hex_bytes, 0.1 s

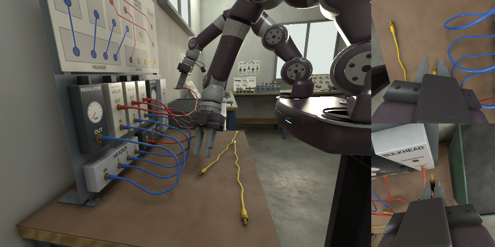R -34 52 1014, -42 90 9, 20 0 98, 11. L 41 227 515, -23 90 -37, -85 0 52, 25. Base. Camera 330, -1 25 97, 100 4 0

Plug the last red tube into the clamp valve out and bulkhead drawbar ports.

8237B284C7FD80C800FFF800800800800800800BAC800800800
